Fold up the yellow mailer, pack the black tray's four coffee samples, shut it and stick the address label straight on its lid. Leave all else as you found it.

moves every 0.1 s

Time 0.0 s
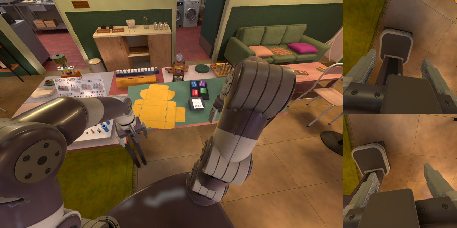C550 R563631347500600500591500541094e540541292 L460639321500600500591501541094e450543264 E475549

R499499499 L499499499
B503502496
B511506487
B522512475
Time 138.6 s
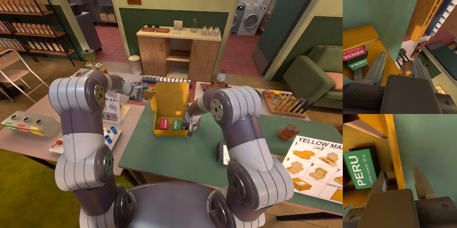C549 R529665358500597523600500498052e540558299 L471631391548575546511443581054e450553304 E500549

R501479496
R502471495499503503500
R505471495498509508500
R513472498497516513500
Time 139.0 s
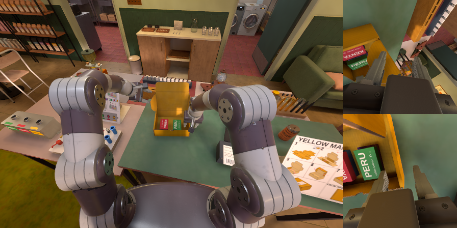C549 R530654356496598522599506492052e542553293 L471631391548575546511443581054e450553304 E500549

R523473502495522518500
R527474509494525521500
R525477516494526521500
R518480525494526521500
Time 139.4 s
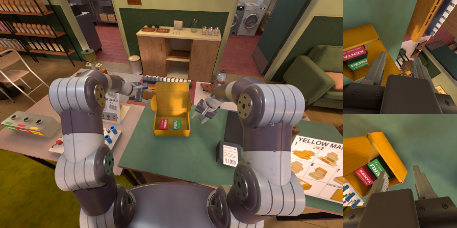C549 R541643360474595519584532456052e552551292 L471631391548575546511443581054e449553304 E500549

R509482533495526521500
R503483538495526521500
R499484538495526521500
R494487533495527521500 L501500499499501499500
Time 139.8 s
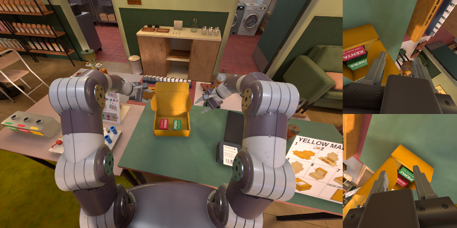C549 R543635376454585526546548425052e558556301 L471631391548575546511443581054e449553304 E500549

R487491525495527521500 L503502499497503496500
R482494519497521517500 L503503499495504493500
R479497516498512510500 L503503499494504493500
R482498511499505504500 L502503499495503495500
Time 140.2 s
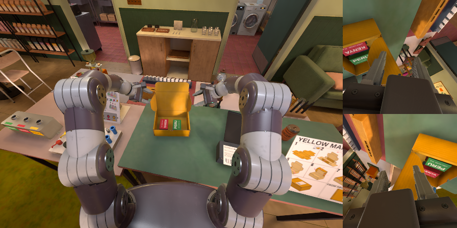C549 R536632386444574537509550414052e558558305 L472633391556574538511448585054e448557308 E500549

R491499504 L501501499498502497500
hold
hold
L500499499
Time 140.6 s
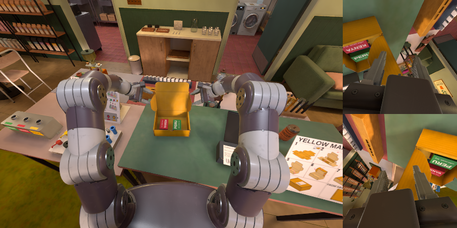C549 R534632387444573538507550414052e558559305 L473633391558573536511450586054e447558309 E500549

R497500498 L503500498
R493500497 L507500495
R490500497 L510499494
R490500499 L511498496
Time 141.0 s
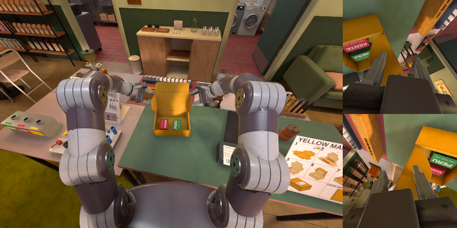C549 R532633387444573538507550414052e556558305 L475634389558573536511450586054e448557308 E500549

R491499501 L511498499
R491499502 L511499500
R493500501 L508500500
R497499500
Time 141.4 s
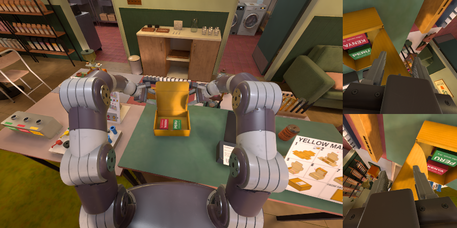C549 R528633388444574538507550414052e555559305 L480633389558573536511450586054e450557308 E500549

L501499499
hold
hold
R498499494501499501500 L503499494500499499500
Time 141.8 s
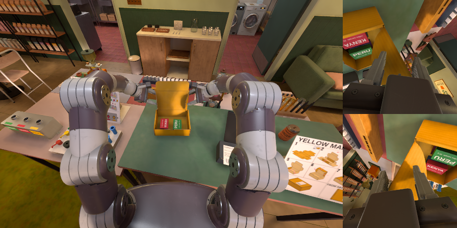C549 R528633388444573538507550414052e555559305 L480633389558573536511450586054e450557308 E500549

R496499489501499502500 L506500489
R496499485500499501500 L506499485500500499500
R497500482500499501500 L504500482501500499500
R497506474503499502500 L504507475504500498500
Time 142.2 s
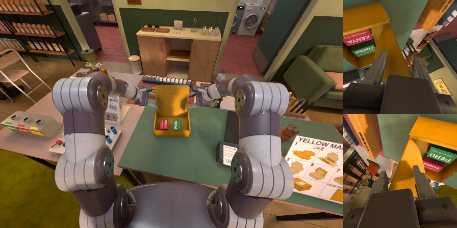C549 R527633381441571539507552415053e555556301 L481634382559571538509448585054e451554304 E500549

R497514467506499502500 L503515468507501498500e499492486
R498522469508496500500 L502522469508505499497e498498495
R499526477511490498500 L501526477510510502497
R501526488514482493500 L500526489514517507500
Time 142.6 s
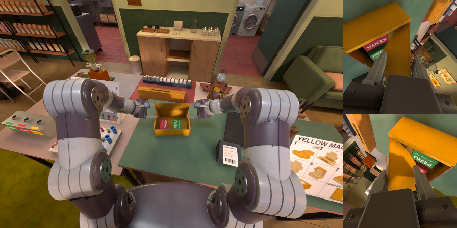C549 R527641370438565543516565425053e556556296 L481643371564565541518436574052e450553301 E500549

R504521497517476488500 L499520498518523512500
R505515502518474486500 L497513503519525514500
R505510504516476486500 L497508504517524514500
R503506502510485491500 L498504502510515509500
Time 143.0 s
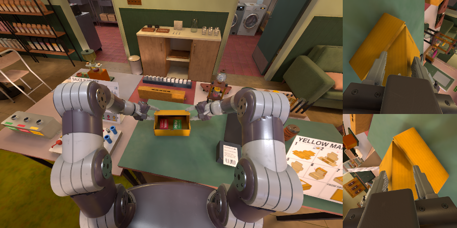C549 R529647371436567537551573455053e557561300 L480648372565567535552426543052e448557305 E500549

hold
hold
hold
R501505495503493481500 L494492503
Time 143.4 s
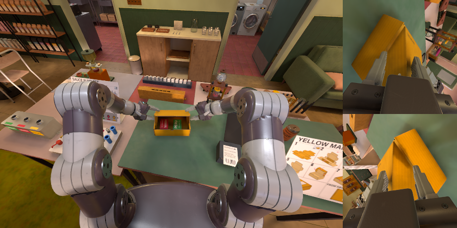C549 R529648370438570536556572458053e557562300 L480648372565568535554427542051e448558306 E500549

R503511492505485463500 L489485508
R502513492501484461500 L494486519
R502513495496487466500 L503490530499498500500
R502511499496489475500 L509495529495493499500
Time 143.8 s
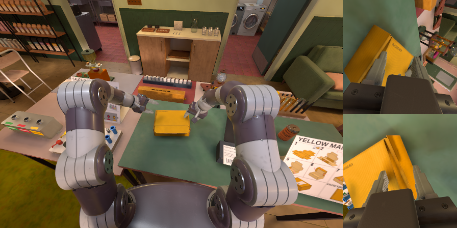C549 R530653368475593525592531476052e549556299 L479643382564568535553428544051e448558308 E500549

R500504500498487482500 L512499520492488498500
R490484494497476482500 L514500515491485498500
R482465489497464479500 L514501514490485499500
R482464487498458480500 L514502515490485498500
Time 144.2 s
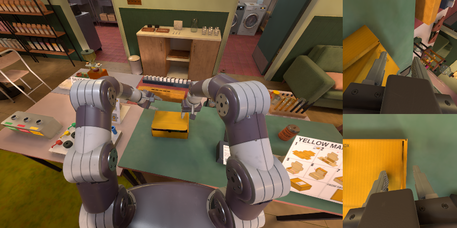C549 R525644365494599516598503517052e542554299 L485644390557573538539435565051e452560312 E500549

R485473487499455484500 L515503515490485498500
R488482487499454489500 L515503515490485498500
R490487486500453492500 L515503515490485498500
R491489485500452493500 L515503515490485498500
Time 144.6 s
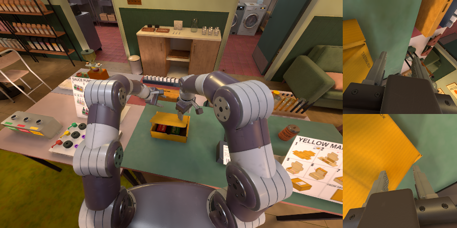C549 R520637360501599514562488578052e538550293 L491646397551577538521446582051e458563316 E500549

R492490485499452494500 L515502514490485498500
R492491484499453494500 L515502514490486498500
R492491481499453494500 L514503514490486499500
R493491474499452494500 L508502508494491499500
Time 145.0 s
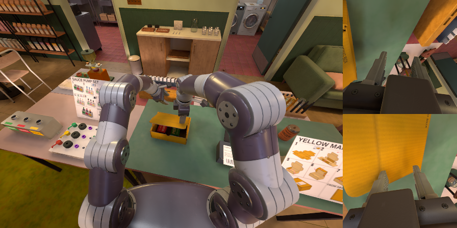C549 R516633352500599513492487599052e538547287 L498648403544582536502459591051e463568320 E500549

R494491466498452495500
R494491462497453495500 L500498498
R495491462497453495500
R495493464497452495500e505490480 Le500502501
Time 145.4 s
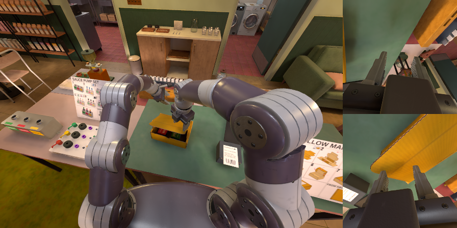C549 R514630336500600510427493568052e540543276 L498648404544582536501459591051e463569321 E500549

R496497467496453496500e503492484
R497509475493461498500e499498498
R499522484490469499500e493504513
R500531492489474500500e489509525
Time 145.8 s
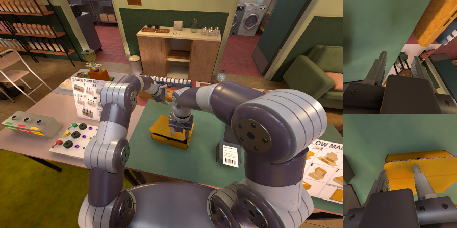C549 R513636327500600498402500518052e540542275 L498648404544582536501459591051e463569321 E500549

R500533495489477501500e488512529
R500521497493486501500e492509519
Re497503506
hold
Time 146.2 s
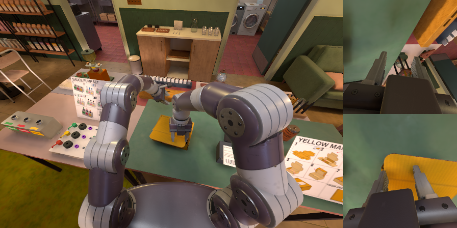C549 R513644326500599489400500501052e536546282 L498648403544582536501459591051e463569321 E500549

hold
hold
L499496479500506499500
L497492458500512497500
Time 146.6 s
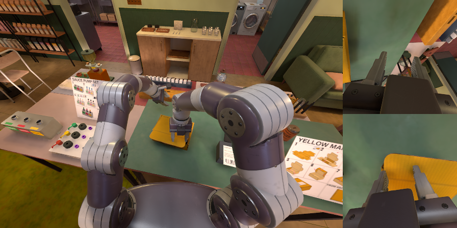C549 R513644326500599489400500501052e536546282 L497647397547581533506459591051e463567319 E500549

R500499498 L496489450500514496500
L496490450499514496500
L496492451499514496500
L496494455499514497500
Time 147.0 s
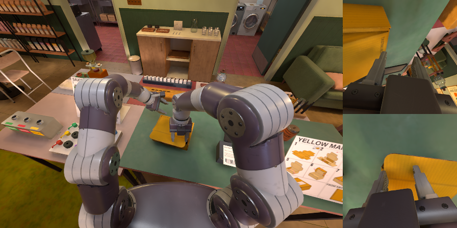C549 R513644326500599489400500501052e537546283 L495643376558578523522458588051e458557309 E500549

L497499465499510498500
L498505477499506498500
L499510486
R500498499 L499512493499501500500
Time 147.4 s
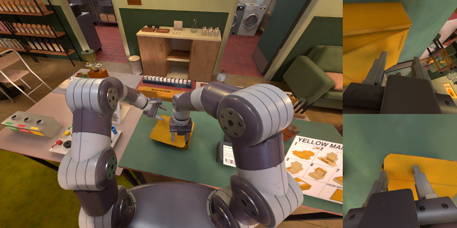C549 R513644326500599489400500501052e537546283 L494646368561577517528459587051e456555305 E500549

R498490497500501499500
R496483493501504499500 L500502498
R491484486501509500500
R486490479501513500500
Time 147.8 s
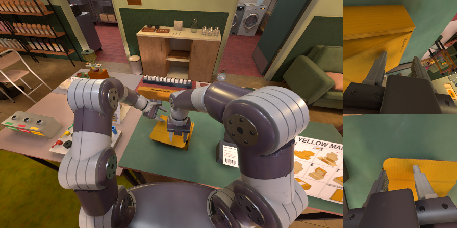C549 R509638322499600491401500511052e537544278 L494648367561577517528459587051e456556306 E500549

R483495475501515500500
R483500475502515500500
R487509482501511500500
R493519489500506500500e492500506 Le500501500
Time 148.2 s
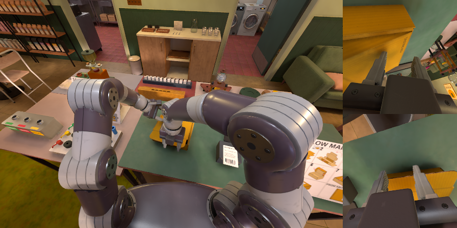C549 R503640314499600493404501529052e537543273 L494648367561577517528459587051e456556307 E500549

R497527494500503500500
R499530498
R501527499
R501521500
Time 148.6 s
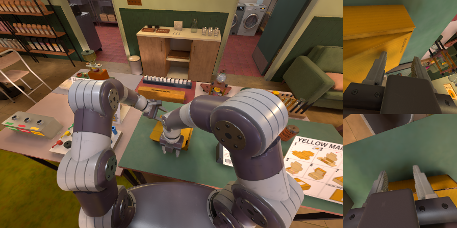C549 R503653313499600493405501531052e532545278 L494648367561577516528459587051e456557306 E500549

R501519500
R501518500
R501510500
R500502499
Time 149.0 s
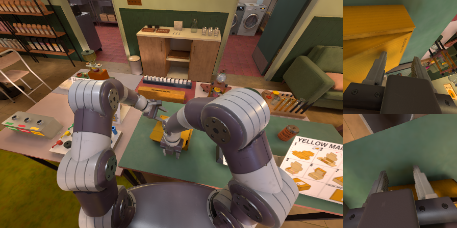C549 R503659313499600493405501531052e530548283 L494648367561577516528459587051e456557306 E500549

hold
hold
R500503500
R500507500 L502499501
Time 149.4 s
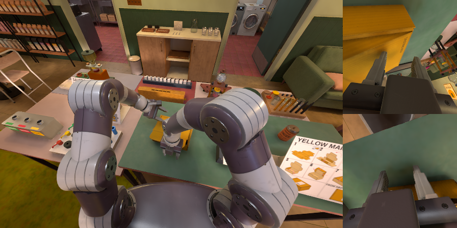C549 R503660313498600493405501531052e529549283 L494648367561577516528459587051e456557306 E500549

R500508500 L506495507
R501507500 L512492514
L519498522
L524506527
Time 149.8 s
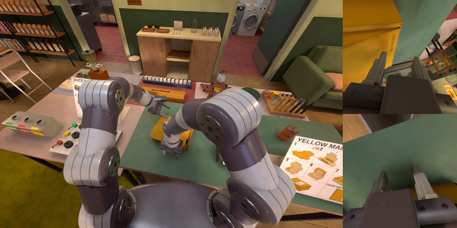C549 R503663313498600494405500531052e528550285 L500648375561578516528460587051e459559310 E500549

L526510528
L524512526
R500500498 L517516518
L509519508
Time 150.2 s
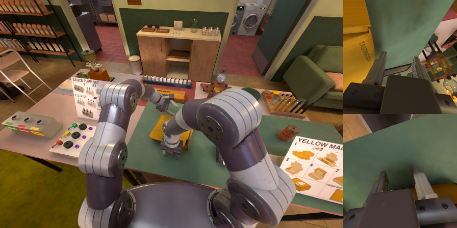C549 R503663313498600494405500531052e528550284 L509654384561578516529460587051e464568318 E500549

L502516499
L499511493
R501501502 L498504494
R502502505
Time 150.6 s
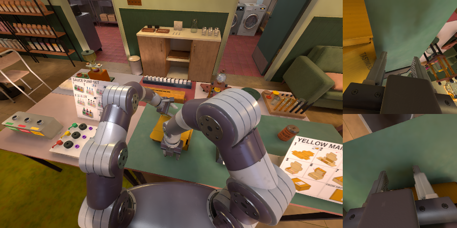C549 R503663314498600494405501531053e528550285 L509658384561577517528459587050e465570320 E500549

R502498509 L500503497499500500503
R503493514
R504488518500500500500 L501503496
R505485520501500500500
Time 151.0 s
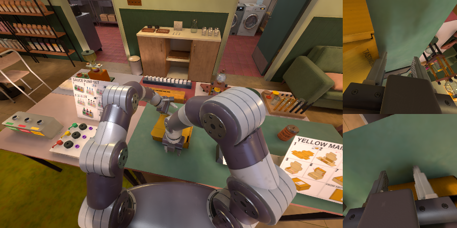C549 R505660319499600496405500530052e530549286 L509657385561578518528458586050e465570320 E500549

R505485522
R505487524500501500500 L501505493498501499503
R505492524501501499500
R505498521500501499500
